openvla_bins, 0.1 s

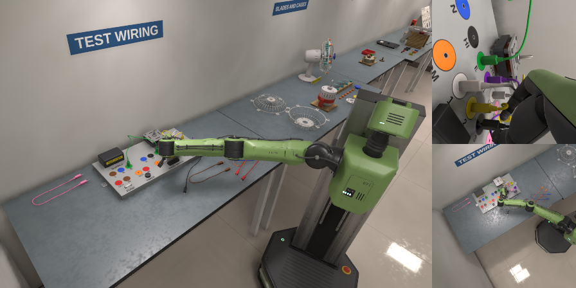R -194 17 1417, 45 24 86, -66 -56 51, 8, tips 15 31 124, 15 63 125, 7 43 72, -10 41 65. Base. Camera 957, 9 -79 -61

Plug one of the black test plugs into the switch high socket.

128 128 128 128 128 128 19 128 129 128 128 127 128 128 128 128 128 128 128 128 128 128
